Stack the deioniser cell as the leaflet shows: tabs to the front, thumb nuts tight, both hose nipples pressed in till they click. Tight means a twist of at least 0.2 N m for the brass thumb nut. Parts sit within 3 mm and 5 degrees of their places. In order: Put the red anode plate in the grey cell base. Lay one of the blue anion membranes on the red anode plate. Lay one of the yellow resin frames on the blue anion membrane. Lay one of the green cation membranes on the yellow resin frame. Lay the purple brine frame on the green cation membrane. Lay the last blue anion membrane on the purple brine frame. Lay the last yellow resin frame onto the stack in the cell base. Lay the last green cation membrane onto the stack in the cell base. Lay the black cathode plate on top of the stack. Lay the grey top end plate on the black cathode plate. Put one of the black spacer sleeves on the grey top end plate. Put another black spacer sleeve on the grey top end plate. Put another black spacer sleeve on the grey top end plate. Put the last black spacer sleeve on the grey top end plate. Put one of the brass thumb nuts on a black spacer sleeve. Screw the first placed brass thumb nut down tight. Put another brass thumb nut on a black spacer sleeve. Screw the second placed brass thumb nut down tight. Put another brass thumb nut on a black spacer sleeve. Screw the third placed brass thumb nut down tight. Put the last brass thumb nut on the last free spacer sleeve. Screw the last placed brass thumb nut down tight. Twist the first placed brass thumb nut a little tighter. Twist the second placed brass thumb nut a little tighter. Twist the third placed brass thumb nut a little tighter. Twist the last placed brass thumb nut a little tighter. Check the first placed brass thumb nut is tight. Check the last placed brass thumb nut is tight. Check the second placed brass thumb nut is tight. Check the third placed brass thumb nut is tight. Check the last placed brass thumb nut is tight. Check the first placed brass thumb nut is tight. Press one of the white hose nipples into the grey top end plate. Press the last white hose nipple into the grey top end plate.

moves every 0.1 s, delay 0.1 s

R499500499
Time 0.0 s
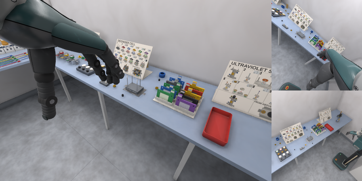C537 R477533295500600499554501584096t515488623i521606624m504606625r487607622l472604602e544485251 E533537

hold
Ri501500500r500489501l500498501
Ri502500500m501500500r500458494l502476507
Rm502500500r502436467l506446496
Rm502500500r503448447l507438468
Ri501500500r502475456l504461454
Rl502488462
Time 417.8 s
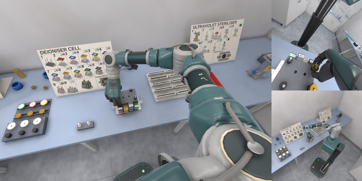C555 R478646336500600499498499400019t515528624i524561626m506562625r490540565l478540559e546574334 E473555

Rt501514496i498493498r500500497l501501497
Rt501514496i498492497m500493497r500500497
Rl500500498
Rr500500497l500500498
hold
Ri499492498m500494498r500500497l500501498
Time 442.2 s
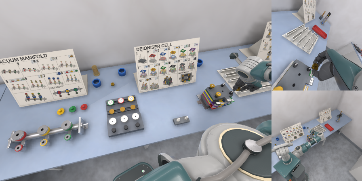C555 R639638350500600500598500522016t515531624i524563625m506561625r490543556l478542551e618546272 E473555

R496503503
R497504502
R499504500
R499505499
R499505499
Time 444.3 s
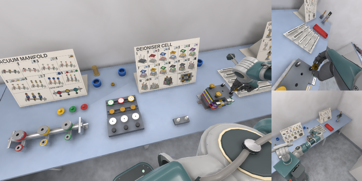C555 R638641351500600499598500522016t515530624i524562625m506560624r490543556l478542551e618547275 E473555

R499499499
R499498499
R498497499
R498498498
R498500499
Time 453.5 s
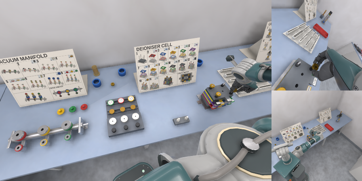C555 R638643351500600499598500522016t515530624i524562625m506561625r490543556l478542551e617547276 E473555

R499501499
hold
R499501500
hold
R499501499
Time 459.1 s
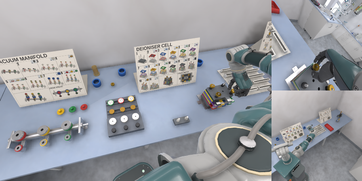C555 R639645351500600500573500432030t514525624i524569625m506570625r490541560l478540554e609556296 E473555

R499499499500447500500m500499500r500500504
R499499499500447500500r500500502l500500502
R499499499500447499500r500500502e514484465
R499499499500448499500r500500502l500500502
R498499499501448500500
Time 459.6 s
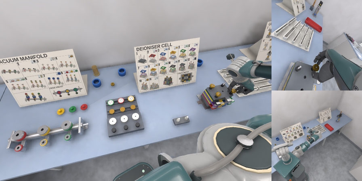C555 R638645352500600500599500516030t514525624i524569625m506569625r490541565l478540558e616548279 E473555

R500499498500448500500r500499501
R500499499500450500500r500499501l501500501
R500499499500458500500
R500499499501468500500
R500499500501479500500
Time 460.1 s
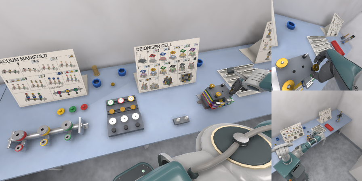C555 R638645352500600500559500581030t514525624i524569625m506569625r490540566l479540559e618540270 E473555

R500499500501488500500
hold
hold
Rt501501500i500499500m500499500
R500500499500501500500t501504500i500496500m500496500
R500500499500502500500m500496500
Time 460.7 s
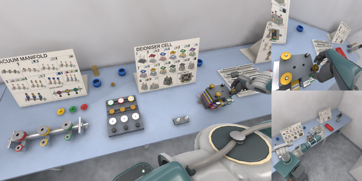C555 R638645352500600501550499587029t515525624i524569625m506569625r490540566l479540559e618539270 E473555

Rt500499500i500496500m500495500
R499500500500502500500i500496500m500495500
R499500500500505500500i500496500m500495500
R499500499500524500500i500496500m500495500
R499500499500545501500i500495500m500495500
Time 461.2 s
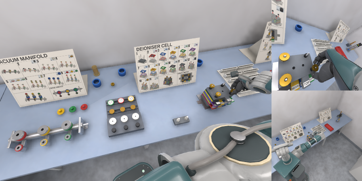C555 R639645352500600500556500583023t515524624i524562625m506561625r490540566l479540559e618540270 E473555

R498500500500557501500i500495500m500495500
R498500499500560500500t500506499i499498499m500498499
R498500499500560500500t502516497i498497498m500495497r500500497l500500498
R497500499500561500500t503524493i498494497m499491494
R498500498499561500500i499492497m499489494r500500497l500500497
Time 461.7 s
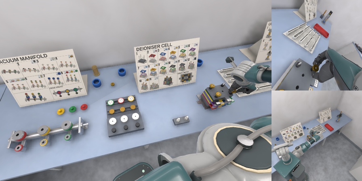C555 R639645351500600501600500501018t514527624i523559625m507560625r490540565l479540558e615549283 E473555

R498500499499561501500t503522493i499491497m499487494r500500497
R498499499500560501500r500500497l501500498
R497499499500559501500r500500497l501501498
R497499499500554500500m499486494r500500497l500501498
R497499499500549500500
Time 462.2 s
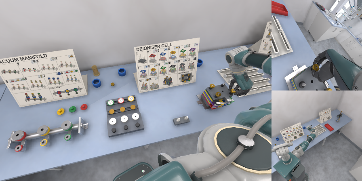C555 R639645351500600500553500415016t515528624i524558625m506560625r490540560l479540555e605560302 E473555

R497499499501540500500r500501497l500500498
R497499500501523501500
Ri498490497l500501498
hold
R497500499501500500500t502520494r499501499l500501498
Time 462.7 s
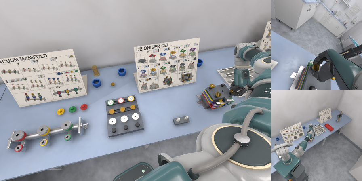C555 R639645351500600500511500401016t515529624i524559625m505561626r491541557l479541552e598566309 E473555

hold
hold
R498499498500500500500r500502499
hold
hold
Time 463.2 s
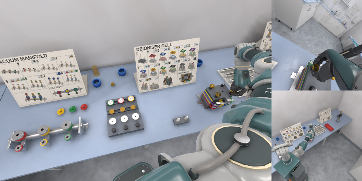C555 R639645351501600499511499401016t515528624i523558625m505560626r490543556l478542551e598565309 E473555

hold
R498499498500500500500
Rt501521493
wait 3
R498499499501499500500t500512497i499495498m500492497
R497499500t500501500i500499500m500499500
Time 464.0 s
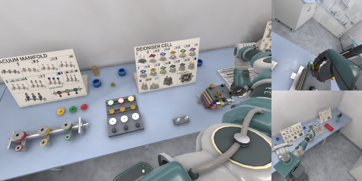C555 R639645351501600499511499401016t515528624i523558625m505560626r490543556l478542551e598566309 E473555

R497500500501498501500t500499500i500501500m500501500
R498500500501495501500t500498500i500501500m500501500
R498500500501482500500t500498499i500501499m500501499
R499499499500467499500t500497500i500502500m500502500
R499499498500456500500t500496500i499507499m500507499r500499502l500499501
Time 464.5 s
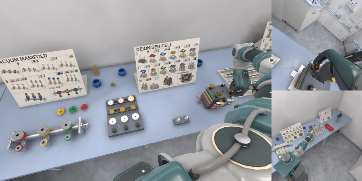C555 R639645351500600500534500406023t515526624i524563626m505564626r490543556l478542551e603562304 E473555

R500499498500450500500t500498500i499507499m501508499r500498506l500498505
R500499499500448500500t500500501i500507499m501505499r500498504l500498504
R500498499500447499500t500501500i500502500m501501500r500498506l500500505
R499498499500447499500r500499505l501499504
R499499498500447500500r500499505l501499504
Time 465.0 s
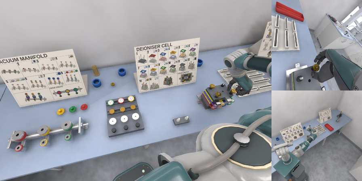C555 R639645351500600500595500468031t515524624i523570625m506570625r490540563l478540557e613551289 E473555

R499499499500448500500i500499501r500500502e512481468
R500499499501448500500r500500501
R499499499501447500500l500500501
R500499498500447500500
R500499499500453500500
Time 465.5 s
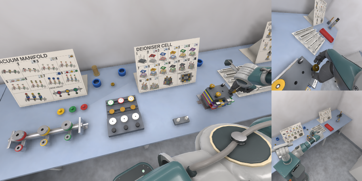C555 R638645352500600500583500555030t515524624i523569626m506570625r490540566l479539559e617541275 E473555

R500499499501461500500
R500499499501472500500
R500499500501481500500
R500499500501490500500
hold
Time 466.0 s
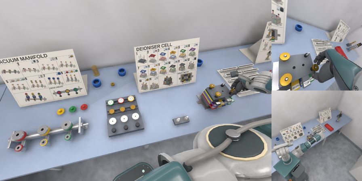C555 R638645352500600500550500587030t515524624i523569626m506570625r490540566l479539560e617537273 E473555

hold
hold
R499500499500501500500t500502500i500495499m500497500
Rt500504500i500494499m500495500
R499500499500502500500i500494500
Rt500499500i500496500m500495500
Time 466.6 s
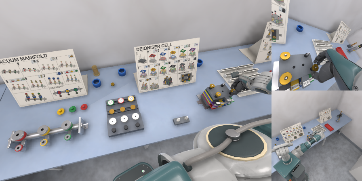C555 R639645352500600501550500587025t515525624i523564625m506566625r490540566l479539560e617538272 E473555

R499500499500502500500t500498500i500496500m500495500
R499500499500506500500i500495500m500495500
R498500499500523500500m500495500
R498500499500541500500i500501500m500495500
R498500498500552500500t500502500i500499500m500499500
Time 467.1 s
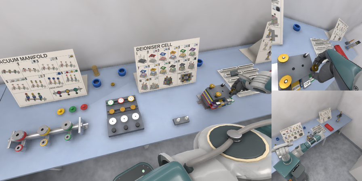C555 R639645352500600501567500574022t515523624i524559626m506560626r490540566l479539560e617540272 E473555

R498500498500555500500t501510498i499495498m500496497r500500499l500501499
R498500499500555500500t501518496i499490497m500492496r500500497l501500497
R498500499499555501500t502523493i498487495m500489494
R498500499499555501500t504522493r500500497l501501497
R498500499500555501500t505523493m499489495r500500497l501501497
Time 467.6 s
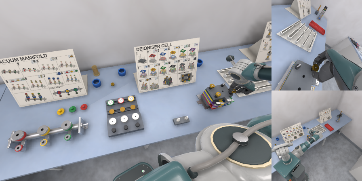C555 R639645351500600501600500500017t513527624i524558625m507559625r490540563l479539557e615547283 E473555

R497500499500555500500
R498500499500556500500i497488496r500500497l500500498
R498500500500556501500
R497500500500552501500t505522493r500501497l500500498
R497500500501534501500
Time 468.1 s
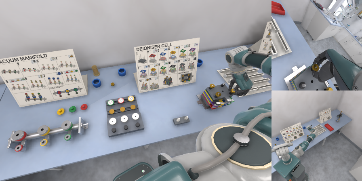C555 R639645351500600500551500414017t513528624i524559626m506559625r490540559l479540554e605560302 E473555

hold
R498500500501503500500i498486495m499488495r499501498l500501499
hold
hold
R499500500500499501500t502511498i498493498m500494498
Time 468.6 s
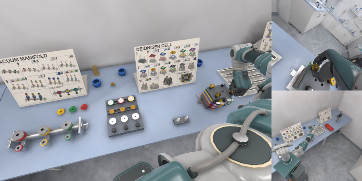C555 R638645351501600500531500405016t514528624i525559626m506559625r490542556l479541552e603562305 E473555

R499500500501498501500t499500500i499500500m501500500r501500501l500499501
R498500500501498500500t500499500i499501500m500501500
R498500500501494500500t500499500i500502500m500502500
R499500500500477500500t500498499i500502499m500502499
R500500500500457500500t500497499i500502499m500502499
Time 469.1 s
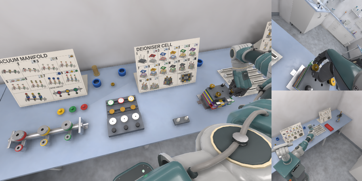C555 R638645351500600500535500406020t514526624i524562626m506561626r491542557l478540552e603562304 E473555

R500499499500445500500t500495500i499508499m500508499r499499502l501500502
R500499499500443500500t501498501m501509500r499500504l500500502
R500499499500443499500t501501501r499499503l500499505
R499499499501444499500i500501500m500502500e517481464
R499498499501444500500i500499500m500499500r500500502l501499504
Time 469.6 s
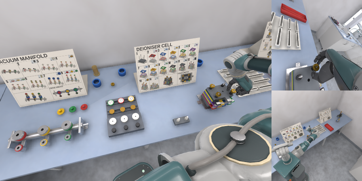C555 R639646351500600500597499475033t515523624i523571625m507571625r490541561l478539556e614549286 E473555

R499499499500444500500m500498500r500500502l501500502
R500499498500443499500i500499500l501500502
R500499499500444500500r500500502
R500499499500452500500r500500502
R501499499501462500500r500500502
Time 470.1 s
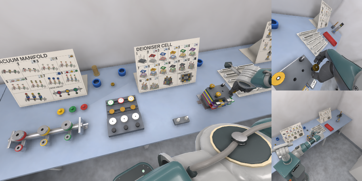C555 R638646351500600500581500558030t515524624i524569625m506569625r490541563l479539559e617542274 E473555

R500499500501474500500r500500502
R500499499501484500500
R499499500501493500500
R500499499500498500500
hold
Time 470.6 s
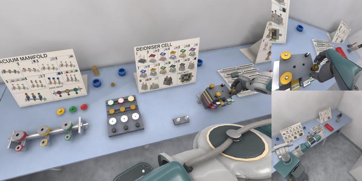C555 R638645352500600501549499587030t515524624i524569625m506569625r490541566l479539560e617538272 E473555

R499500499
hold
hold
Rt500505500i500496500m500495500e501505500
R499500499500501500500
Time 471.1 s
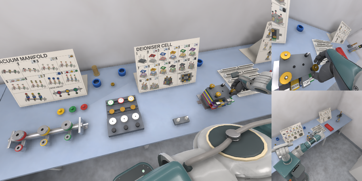C555 R638646351500600500549500587029t515525624i524569625m506569625r490541566l479539560e617538272 E473555

R499499499500502500500t500505500i500496500m500495500
R499499499500502500500t500499500i500496500m500495500
R499499500500502500500i500496500m500495500
R499500500500505500500i500496500m500495500
R499500499500522500500i500495500m500495500
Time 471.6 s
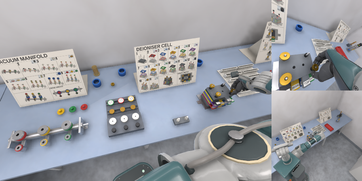C555 R639645352500600500553500585022t515525625i524562625m507561625r490541566l479539560e617539271 E473555

R498500498500541500500i500495500m499500500
R498500499501552500500t500503499i500499500m500499499
R498500498500555500500t501511497i499497498m500495497r500500499l500500499
R499500498500555500500t502519495i498493497m500490496r500500497l500500497
R498500499500555500500t503524493i498489496m499488495l501500497
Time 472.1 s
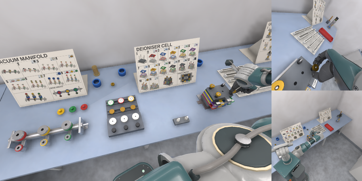C555 R639646351500600501598500519018t514527624i524560625m507560625r490541565l479539559e616546279 E473555

R498500499500555500500r500500497
R498500499500555501500r500500497l501501497
R498500500500555501500i498489496
R498500500500555501500t504522493r500500497
R498500500500555501500r500501497l500500498
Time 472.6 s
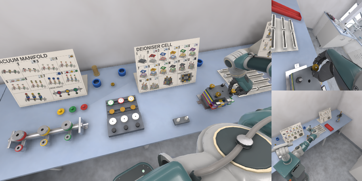C555 R639646351500600501573500432017t513528624i524560625m506559625r490540560l479540555e609556296 E473555

R498500500500552501500
R498500500500534501500r500501497l500500498
R498500500500515500500
hold
R498500500501500500500r499501499l500501499
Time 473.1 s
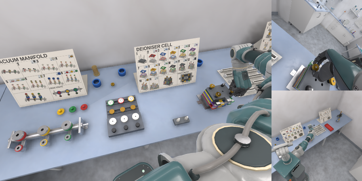C555 R638646351500600499531499405016t514528624i524560625m506559625r490541557l479540552e602562305 E473555

hold
hold
hold
R499500500501499500500t502511497i499494498m500494498
R499500500501498500500t500499500i500499500m500499500
Ri500501500m500501500
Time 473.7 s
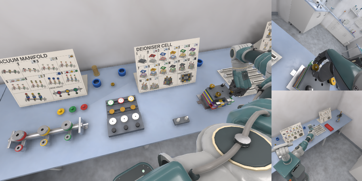C555 R638646351500600500531500405017t514528624i524560625m506560625r490542556l478541551e602562305 E473555

R499500500500494500500t500499500i500502500m500502500
R499500500500476500500t500498500i500502500
R500500500500456500500t500497500i500502500m500502500
R500499499501445500500t500496500i499506499m500508499r500500502l500500502
R500499499500443500500t501499500i499506499m500509499r500498506l500499503
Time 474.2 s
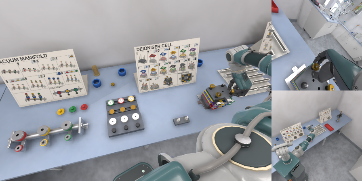C555 R639646351500600500566500425024t514525624i524564626m506564626r490542556l478541551e607558299 E473555

R499498499500443500500i500504500l501498504e519481465
R499499499500443499500m500501500r500499503l501499505
R499499499501443499500r500500502
R500499498500443500500r500500502e511483467
R500499498500444500500l500500502
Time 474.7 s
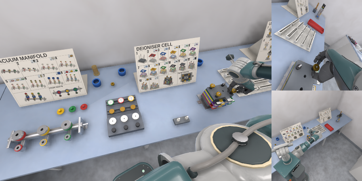C555 R638645351500600500597500524030t515524624i524569625m506570625r490540563l479539558e616545279 E473555

R500499499500445500500r500500502
R500499498500452500500r500500502
R500499499501461500500
R500499500501474500500
R500499500501484500500
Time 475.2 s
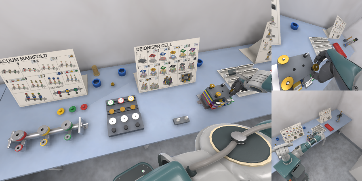C555 R638646351500600500554500584030t515524624i524569625m506570625r490540565l478539559e617539271 E473555

R500499500501493500500
hold
R500499499500500500500
hold
R499500499
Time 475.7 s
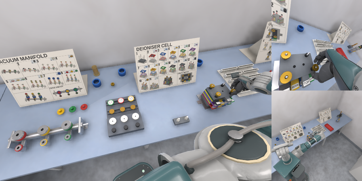C555 R639645351500600500548500588030t515524624i524569625m506570625r490540566l478539559e617538271 E473555

hold
hold
R499500499500501500500t500504500i500495500m500496500
hold
R499499499500502500500i500495500m500496500
R499499499500502500500t500498500i500495500m500496500
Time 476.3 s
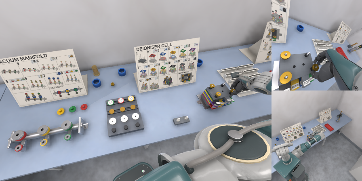C555 R639646351500600500549500587025t515526624i524565625m506566625r490540566l478539559e617538271 E473555

R499500500500502500500t500498500i500495500m500496500
R499500500500505500500i500495500m500496500
R498500499500522500500i500494500m500496500
R498500498500541500500i500499500m500496500
R498500499500552500500m500496500
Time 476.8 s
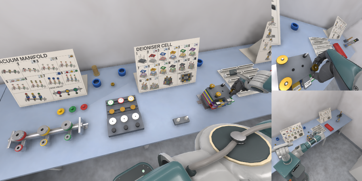C555 R639645352500600500572500569021t515524624i525559626m506561626r490540566l478539559e618541271 E473555

R499500498500555500500t500506499i499496498m500498499
R499500498500555500500t501515497i498491497m500494497r500500498l501500498
R498500498500555500500t502523494i497487496m500491495r500500497
R498500499500555500500t503523493m500490495l501501497
R498500499500555501500t504523493i497486495m499489495r500500497
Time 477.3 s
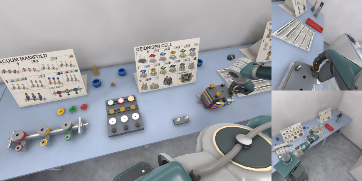C555 R639646351500600501598500482017t514527624i524558626m507560625r490540563l479539557e614550285 E473555

R498500499500555501500r500500497l501500498
R498500499499555501500l500500498
R497500499499554501500r500500497l500500498
R497500499500551501500
R497500499501533501500r500501497l500501498
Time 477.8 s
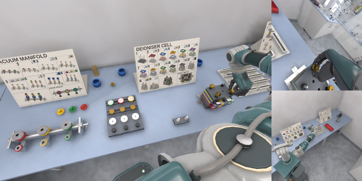C555 R639646351500600500544500410016t514527624i524558626m506560625r490540559l479540554e604560302 E473555

R497500499501514500500
hold
Rt505522493r500501499l500501498
hold
R499499498500500500500
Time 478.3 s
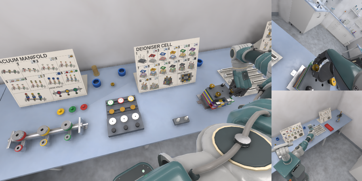C555 R638646351501600500532500405017t514527624i524558626m506560625r490542557l478542551e602562304 E473555

Rr500501499
hold
R498499499
R499499498500500500500
hold
hold
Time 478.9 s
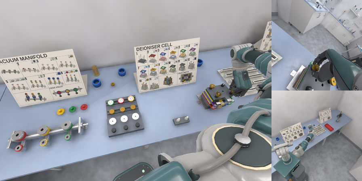C555 R639646350501600500531499405017t515527624i524558626m506559625r490542556l478542551e602562304 E473555

hold
R498499499501498500500t502516496i498491497m500493497
R498500501501497501500t501505499i499497499m500498499
R498500501501497501500t500499500i500501500m500501500
R498500500500494501500t500498500i500501500m500501500
